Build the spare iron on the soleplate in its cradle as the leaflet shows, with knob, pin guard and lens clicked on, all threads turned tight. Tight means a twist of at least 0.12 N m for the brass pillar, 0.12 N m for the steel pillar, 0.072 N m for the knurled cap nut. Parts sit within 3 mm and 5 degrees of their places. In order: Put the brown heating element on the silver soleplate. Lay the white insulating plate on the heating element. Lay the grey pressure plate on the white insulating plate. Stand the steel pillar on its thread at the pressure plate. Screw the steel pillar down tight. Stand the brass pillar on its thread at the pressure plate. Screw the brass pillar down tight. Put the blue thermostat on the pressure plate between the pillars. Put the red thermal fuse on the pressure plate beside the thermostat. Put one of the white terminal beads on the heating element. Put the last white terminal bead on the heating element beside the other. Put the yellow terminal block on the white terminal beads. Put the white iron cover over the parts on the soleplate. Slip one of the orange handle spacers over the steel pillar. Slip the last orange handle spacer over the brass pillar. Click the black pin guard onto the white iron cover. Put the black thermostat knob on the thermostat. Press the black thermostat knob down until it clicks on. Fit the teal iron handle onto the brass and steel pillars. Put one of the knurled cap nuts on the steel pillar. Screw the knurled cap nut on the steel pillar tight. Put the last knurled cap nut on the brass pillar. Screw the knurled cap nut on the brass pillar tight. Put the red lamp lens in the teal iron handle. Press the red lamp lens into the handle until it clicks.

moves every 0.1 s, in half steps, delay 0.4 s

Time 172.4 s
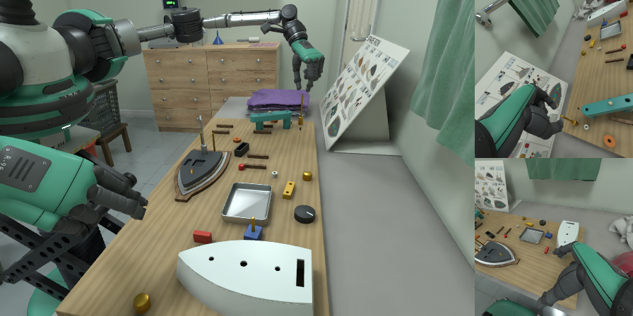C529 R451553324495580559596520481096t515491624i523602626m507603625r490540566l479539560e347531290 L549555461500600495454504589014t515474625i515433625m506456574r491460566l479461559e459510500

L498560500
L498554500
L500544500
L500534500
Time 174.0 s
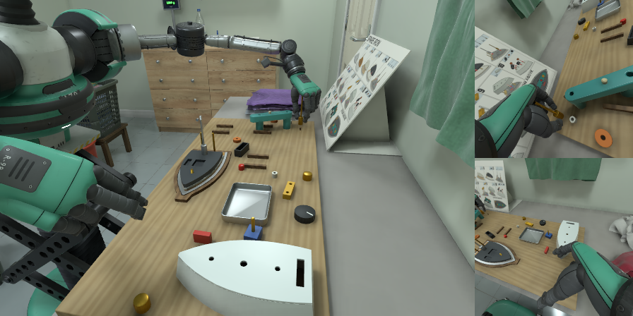C529 R451553324495580559596520481096t515491624i523602626m507603625r490540566l479539560e347531290 L549580461499600495454504589010t515470625i515434626m506456574r491460566l479461559e460521499

Lt501490496i501511496m500500499r500500499l500500499
Lt502481493i503520492m500500497r500500497l500500497
Lt503474489i504525488l501500497
L500498500m500500497r500500497
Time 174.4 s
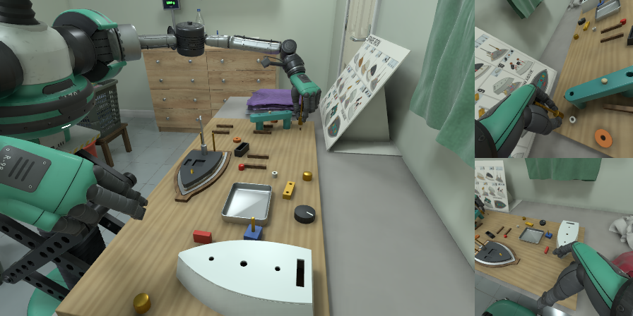C529 R451553324495580559596520481096t515491624i523602626m507603625r490540566l479539560e347531290 L549580461499600495454504589003t515466625i516439626m506456574r491460566l479461559e460521499

L500494500i504524489m500500497r500500497l501499498
L498486498t505475490m500500497l500500498
L498472500m500500497r499500497l500500498e497482505
L498460498500498500500m500500497r499500497l500500498e497474507
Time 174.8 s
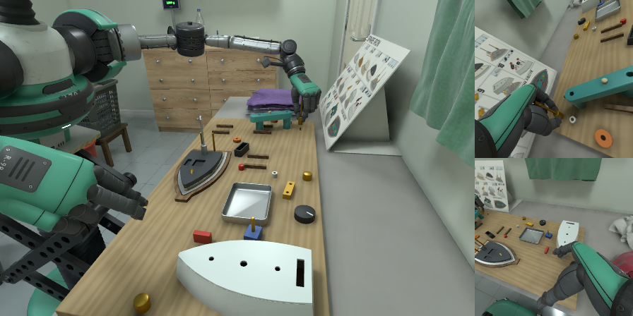C529 R451553324495580559596520481096t515491624i523602626m507603625r490540566l479539560e347531290 L549580461499600495454504589001t515465624i517442625m506456572r491460563l479461557e460521499

L494442493500488500500e488464521
L482434484500476500500m500500497r500499498l500499498
L461446462500466500500
L437468440500460500500
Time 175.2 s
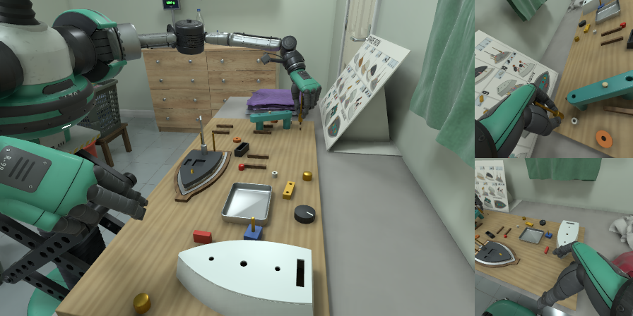C529 R451553324495580559596520481096t515491624i523602626m507603625r490540566l479539560e347531290 L549576461499600495454504589001t514465624i516442625m507456568r490460560l479461555e460519500

Re500502500 L429482428500456500500t506475490m500499498r500499499l500499499e458448540
L425490422498454500500e466444522
L425496422498454502500e480452504
L426498426498454502500r500499499l500499499e493470495
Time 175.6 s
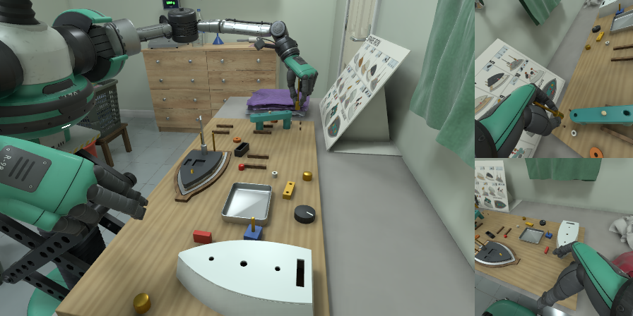C529 R451553324495580559596520481096t515491624i523602626m507603625r490540566l479539560e347531290 L543565455500600495438504578001t514465624i516442625m507456565r490459558l479460552e454511508

L426498426500450502500e506488488
L426496424500446500500e519500477
L425494422498444500500e529484455
L425494422498444500500e536472432
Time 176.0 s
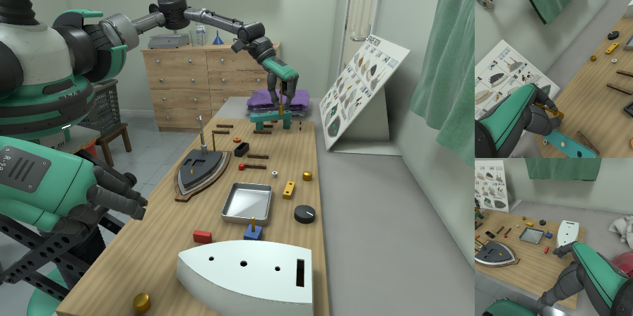C529 R451553324495580559596520481096t515491624i524602626m507603625r490540566l479539560e348531290 L527563439502600495415504553002t515465624i516442625m507455563r490459557l478459552e447500513

L425494422500444500500e540464411
L425496420500444500500e540464393
L425496420500446502500e533466382
L423496423500446502500
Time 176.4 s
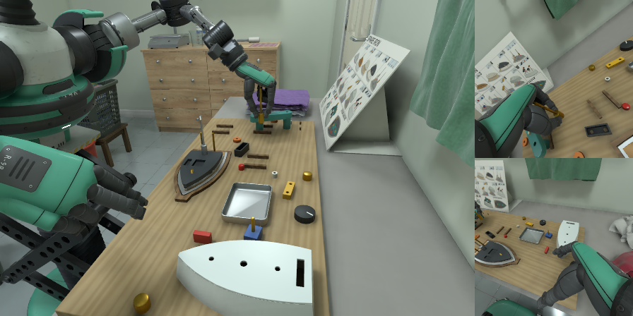C529 R451553324495580559596520481096t515491624i523602626m507603625r490540566l479539560e348531290 L513563425503600496403504522002t516465624i516442625m507455563r490458556l478458551e450497508

L423494421500448502500e513478368
L423496421500450502500e504486370
L423496423500452502500e495494376
L426498426500456502500e488506384
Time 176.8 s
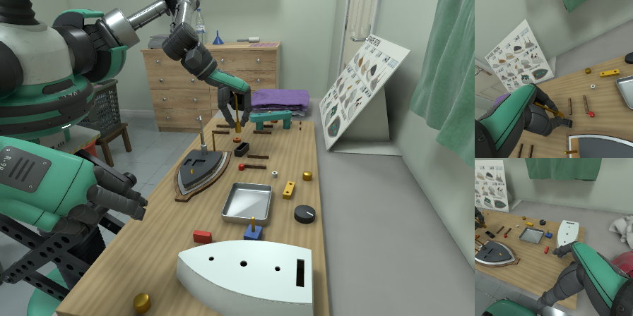C529 R451553324495580559596520481096t515491624i523602626m507603625r490540566l479539560e348531290 L495562406505600498403505477002t516465624i516442625m507455563r490458556l478458551e458490487

L439510440500462500500
L455532457500470500500
L476538475498478500500e509550457
L492536490498488502500e517558484
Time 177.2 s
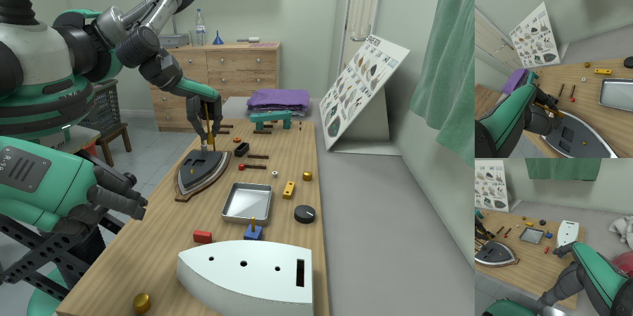C529 R451553324495580559596520481096t515491624i523602626m507603625r490540566l479539560e348531290 L481561392506600500416505447002t516465624i516442625m507455563r490458556l478458551e460487459

L500524498500494500500e514540497
L500510502500498500500e504512501
hold
hold
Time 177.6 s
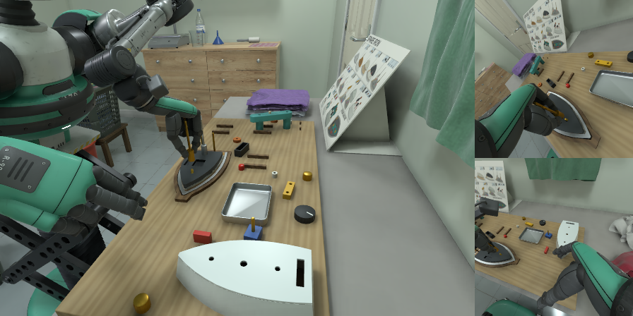C529 R451553324495580559596520481096t515491624i523602626m507603625r490540566l479539560e348532290 L470566382506600501430505428002t516465624i516442625m507455563r490458556l478458551e459493443

L496506501498500500500
L496510501497500503500
L498510500
hold
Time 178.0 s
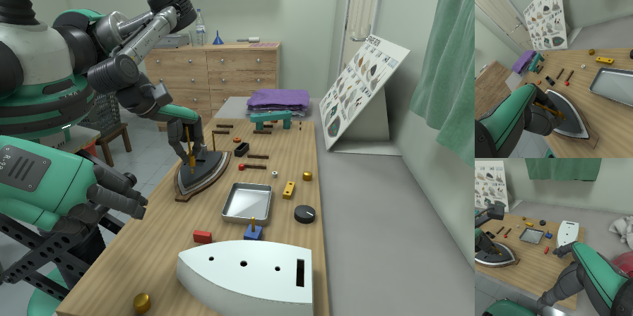C529 R451553324495580559596520481096t515491624i523602626m507603625r490540566l479539560e348531290 L470569381505600501432504426002t516465624i516442625m507455563r490458556l478458551e460498442

L500504500
L500504500
L500506500
L500506500t503474489i504523490r499499499
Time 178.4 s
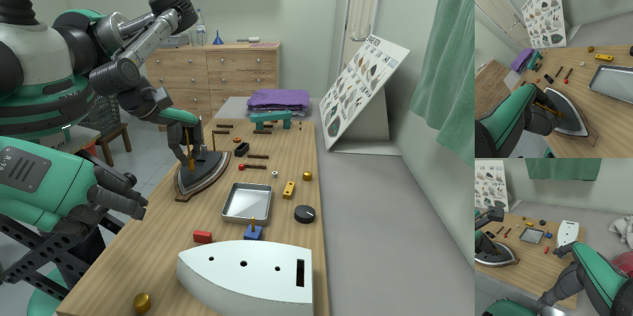C529 R451553324495580559596520481096t515491624i523602626m507603625r490540566l479539560e347531290 L470571381504600500432502426002t516465624i516442625m507455563r490458556l478458551e461499443

L498506502
L498508502
L500508500
hold
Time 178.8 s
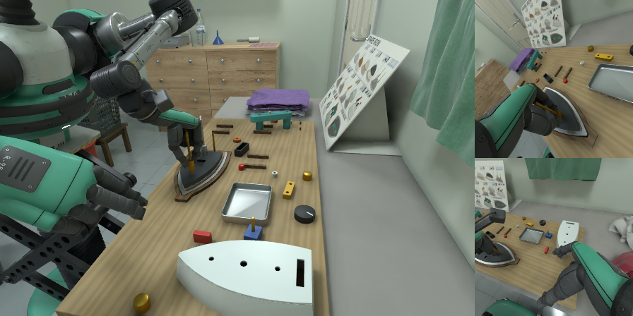C529 R451553324495580559596520481096t515491624i523602626m507603625r490540566l479539560e347531290 L470572381504600500432502426002t516465624i516442625m507455563r490458556l478458551e461499443

Lt505476490i502525489
hold
L500500500500504500500
L500500500500526500500
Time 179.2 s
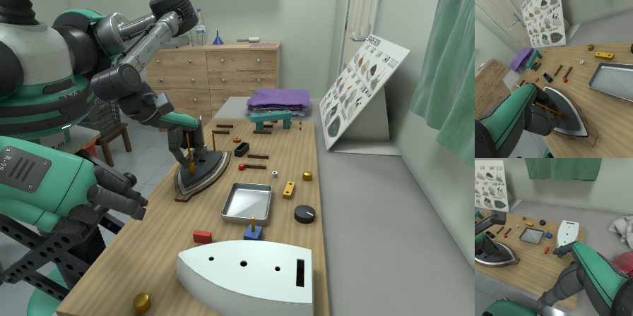C529 R451553324495580559596520481096t515491624i523602626m507603625r490540566l479539560e348531290 L470573382504600500432502426001t514464624i519441626m507455563r489457556l478458551e461500443

L500500500500552500500
L500500502500578500500e508476556
L500500502500600500500
L502500500500610500500e506474591
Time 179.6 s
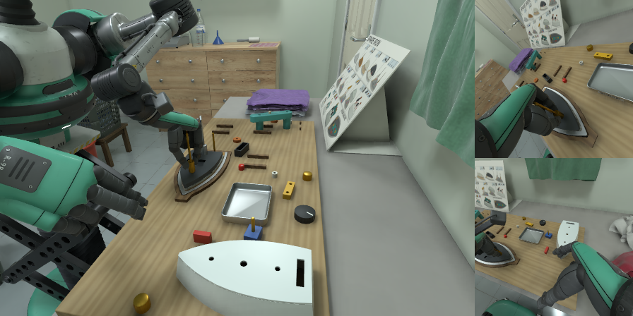C529 R451553324495580559596520481096t515491624i523602626m507603625r490540566l479539560e348531290 L470573382504600500430503429001t514464624i516441626m507455563r489457556l478458551e461500443

L502500500500610500500
L502500498500610500500e500498602
L499500496500610500500
L499498496498604500500e491506586
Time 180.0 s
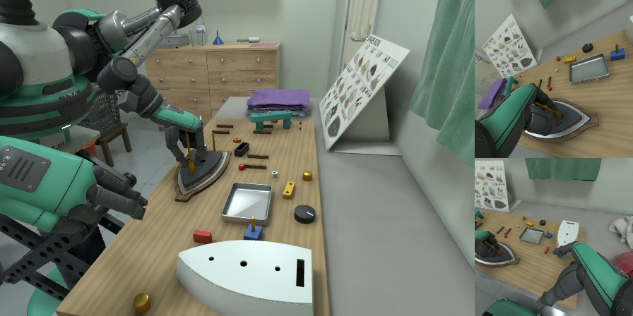C529 R451553324495580560596520481096t515491624i523602626m507603625r490540566l479539560e348531290 L470573382503600498404503473001t515464624i516441626m507455563r489457556l478458551e463496454

L499500496498598502500e486494558
L497500497500586500500e487484532
L497500497498572500500
L499500496498564500500
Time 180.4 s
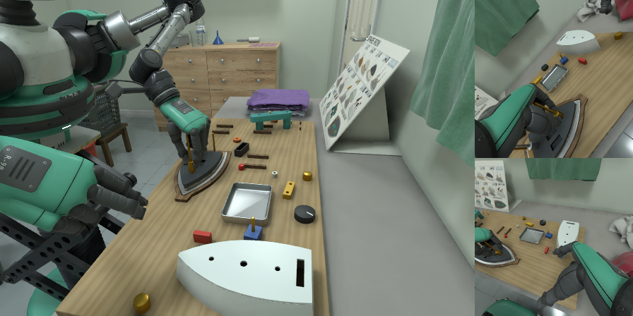C529 R451553324495580559596520480096t515491624i523602626m507603625r490540566l479539560e348532290 L470573382501600497420502560001t515464624i516441626m507455563r489457556l478458551e463494475

L499500496500562500500e517564519
L499500496500568500500e524604517
L500500498500572502500e522614507
L498500498500578502500t505475490i504523490
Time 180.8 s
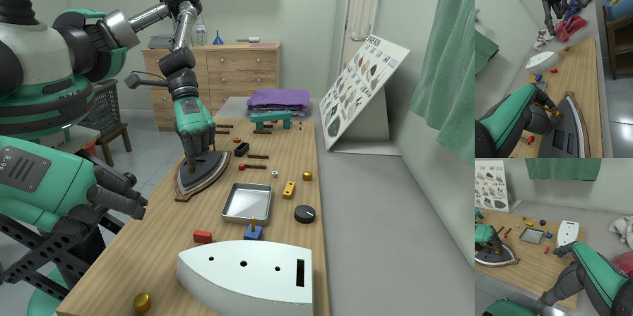C529 R451553324495580559596520481096t515491624i523602626m507603625r490540566l479539560e347531290 L471573381498600497468502595001t515465624i516442626m507455563r489457556l478458551e460493484

L498502498500590500500
L496502499500604500500
L496502499500612500500i503524489e514532405
L496502499500614500500
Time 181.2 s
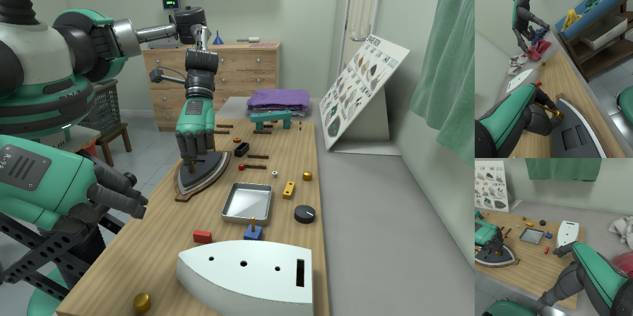C529 R451553324495580559596520480096t515491624i524602626m507603625r490540566l479539560e347531290 L471573381497600498518502598002t516465624i516442626m507455563r489457556l478458551e464510487

L494502501502612500500e499504384
L496502501502612500500
L497502503502612498500
L497502503502612498500e478488400
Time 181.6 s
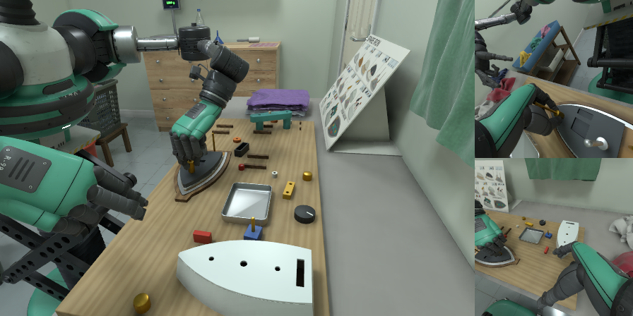C529 R451553324495580559596520480096t515491624i524602626m507603625r490540566l479539560e347531290 L471573380497600500581502558001t516465624i516442626m507455563r489457556l478458551e467521473

L497502503503612497500e473476418
L497502503503612495500e474456430
L498500502501612496500e474438448
L499500504502606498500e480446466
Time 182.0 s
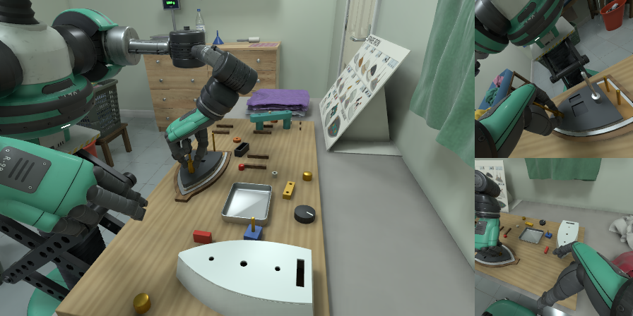C529 R451553324495580559596520481096t515491624i523602626m507603625r490540566l479539560e347531290 L470573380498600502598503480002t516465624i516442625m507455563r489457556l478458551e466522450

L501500504502566498500
L502500502502524500500
Lt501474489
hold
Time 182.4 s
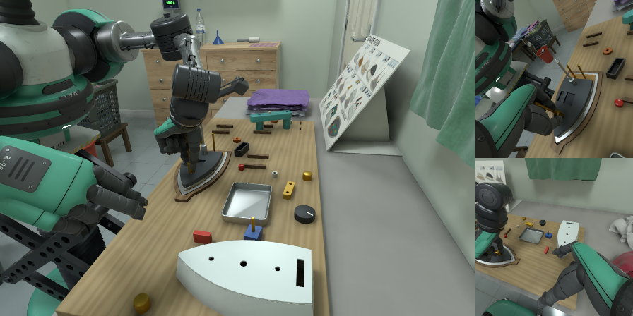C529 R451553324495580559596520481096t515491624i523602626m507603625r490540566l479539560e348531290 L469573381501600503552502415002t518465624i516442625m507455563r489457556l478458551e460514435

Lt500481493i503518493
Lt501493498i501506498
L502498502500496498500t501501500i500499500
L502500502500474498500t501501500i500499500
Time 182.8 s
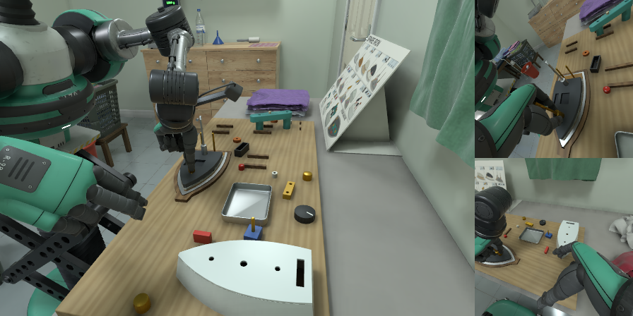C529 R451553324495580559596520481096t515491624i524602626m507603625r490540566l479539560e347531290 L469573381501600503534503406002t517465624i516442625m507455563r489457556l478458551e459510433

L502502500500446500500t501502500i500499500
L502502500500416500500t501502500i500498500e513538522
L502502500500396500500t500505500i499495500m500500502r500501501l500501501
L502500502500386500500t499505500i499494499m500499504r500501502l501502505
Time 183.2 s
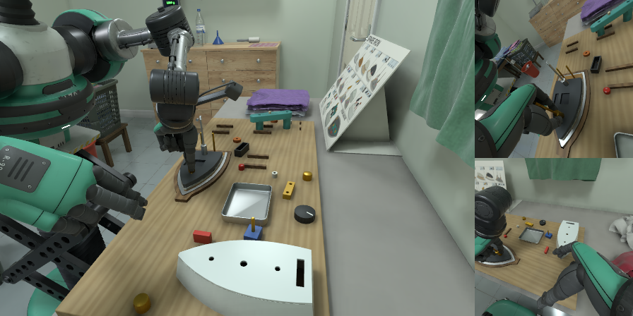C529 R451553324495580559596520481096t515491624i523602626m507603625r490540566l479539560e347531290 L470573381502600503537502407004t517467624i516440626m507455563r489457556l478458551e459510433

L502498500498384500500t498503500m500501506r500501505l500501503e530514579
L502498500498384500500i500498500m500503506r500501504l501502505
L502498500498386500500m500502505r500501506l500500503e522498608
L502498502498386500500m499500505
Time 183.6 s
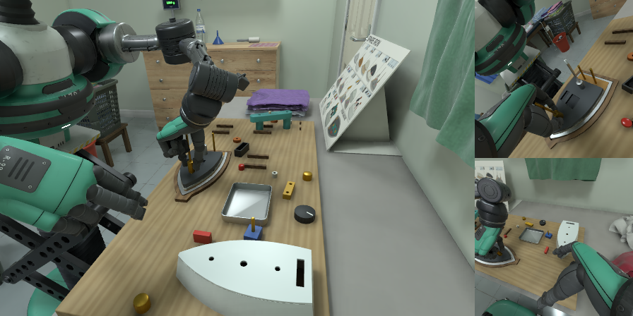C529 R451553324495580560596520481096t515491624i523602626m507603625r490540566l479539560e347531290 L470574380500600504586502449009t517470624i515437626m507455564r490458556l478458551e462517438

L502496502500384500500r500501505l500500502e503484616
L502496502498384498500m500500502r500500502
L500498502498386498500m500500501r500500502e485456598
L498496502498400498500m500500501l501500501
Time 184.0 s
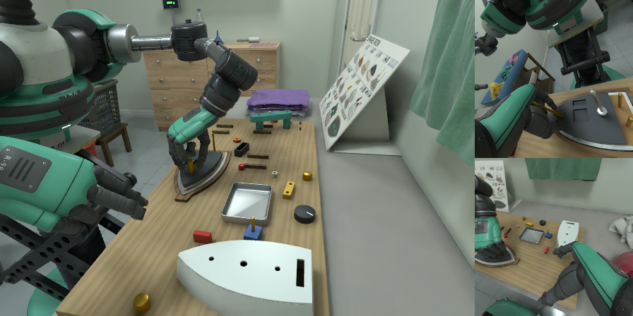C529 R451553324495580560596520481096t515491624i523602626m507603625r490540566l479539560e347531290 L470574380498600503595501531012t516472624i515433626m507457571r490459562l478460557e467518457

L498496500498414498500
L496498501498422498500e478418519
L498498500498430498500l500501501
L498496500498438500500
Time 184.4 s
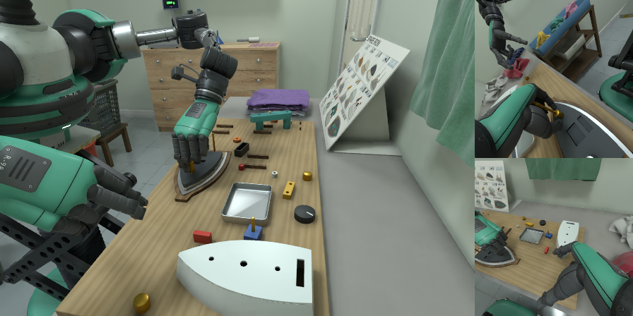C529 R451553324495580560596520481096t515491624i523602626m507603625r490540566l479539560e347531290 L471573381497600501548500588012t516472624i515433626m506457574r490460565l478460558e466513480

L496498501500442500500e482442482
L497500503502438500500e499492494
L498500502502426500500l501500500e519546502
Re500498500 L502498502500412498500e526560488
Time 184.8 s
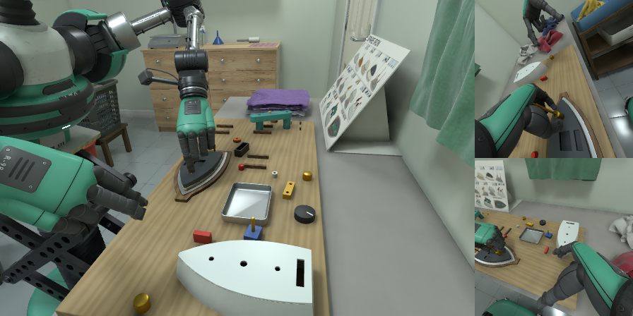C529 R451553324495580560596520481096t515491624i524602626m507603625r490540566l479539560e348531290 L471573381498600498486502599012t516472624i515433626m506457574r490460566l478461559e462496484

L502498502498400498500
L500498500500390498500
L498500498502386498500e508500390
L498500498502384498500e501500385
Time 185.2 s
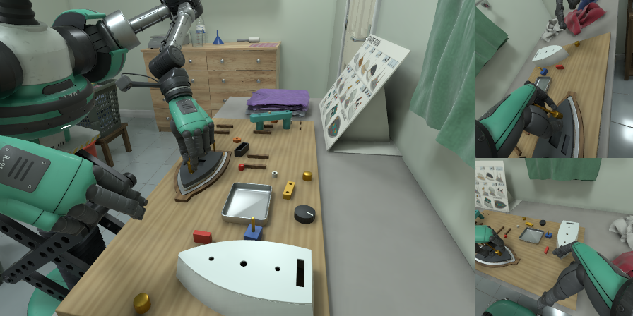C529 R451553324495580559596520481096t515491624i524602626m507603625r490540566l479539560e348531290 L470573381499600499447501585012t516472624i515433626m506457574r490460566l478461560e461494483

L496500501502384498500e493506387
L496502501502384500500e486512392
L496500499502382500500
L496498499502382500500e491558422
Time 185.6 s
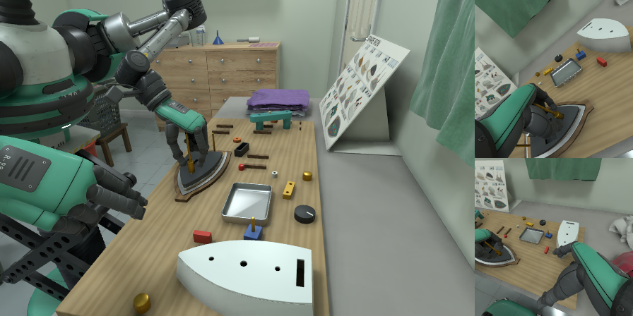C529 R451553324495580559596520481096t515491624i524602626m507603625r490540566l479539560e347531290 L470573381502600498401503513012t516472624i515433626m506457574r490460566l479461560e464498468

L496500499502408500500
L498500500502444500500
L498500502500468500500
L498500500500474500500e493494487
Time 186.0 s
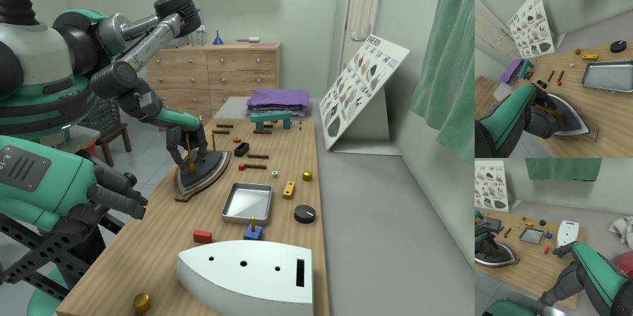C529 R451553324495580559596520481096t515491624i523602626m507603625r490540566l479539560e348531290 L470573381505600500426504433012t516472624i515433626m506457574r490460566l479461560e462501446

L500500500500476500500
L500498498500476500500e493494487
L495500497500478500500e487478480
Re500502500 L496500499500478500500e459414462
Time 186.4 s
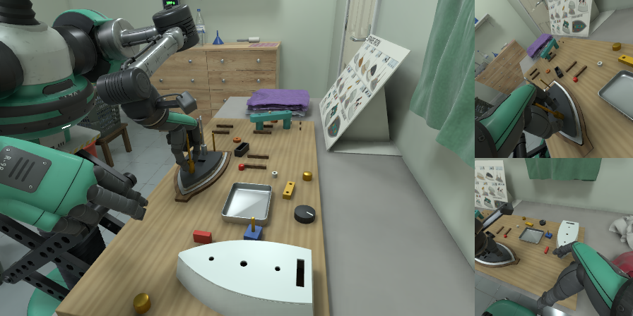C529 R451553324495580559596520481096t515491624i524602626m507603625r490540566l479539560e347531290 L470573381505600503457504410012t516472624i515433626m506457574r490460566l479461560e461509439

Re500502500 L500500500500474500500e448406458
L504494499500478498500e466450475
hold
hold
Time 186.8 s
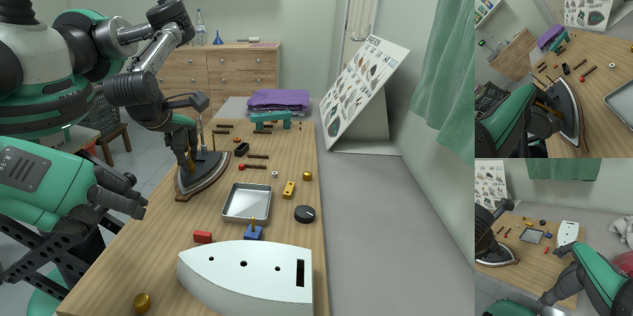C529 R451553324495580559596520481096t515491624i523602626m507603625r490540566l479539560e347531290 L469573381504600504476505403012t516472624i515433626m506457574r490460566l479461560e459506435

hold
hold
hold
hold
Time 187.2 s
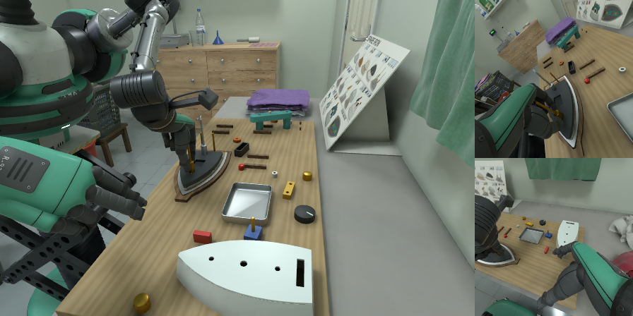C529 R451553324495580559596520481096t515491624i523602626m507603625r490540566l479539560e347531290 L470573381505600504488505401012t516472624i515433626m506457574r490460566l479461560e452494429

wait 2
L498500502498498500500t499495500i500506500
hold
Lt500495500i501506500
L500498500500506500500t500495500i501506500
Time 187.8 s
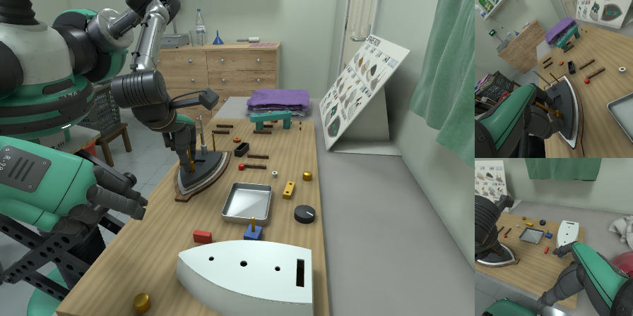C529 R451553324495580559596520481096t515491624i523602626m507603625r490540566l479539560e347531290 L470573381504600504487505401012t516472624i515433626m506457574r490460566l479461560e452494430

L500498500500526500500t500495500i501506500e509502512
L500500502500552500500t500499499i500503499e525516529
Re500502500 L501502504500582500500t501490496i502512495m500500498r500500499l500500499e540532552
L500502502500604500500t502481492i504520491m500500497r500500497l500500497e544536570
